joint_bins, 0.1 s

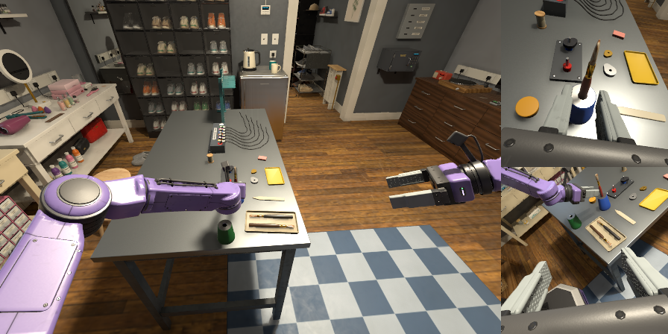R joints 148 62 25 90 14 -77 132, 521 -285 1116, 19 82 -53, 92 -35 -21, 94. L joints 101 24 53 83 20 56 88, 708 146 919, 85 8 -53, 9 -100 0, 33. Torso joints 730. Camera 112 10 1464, 79 10 -60, 12 -99 0

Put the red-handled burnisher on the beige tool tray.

128 128 128 128 128 128 128 255 125 126 129 122 129 125 127 81 128
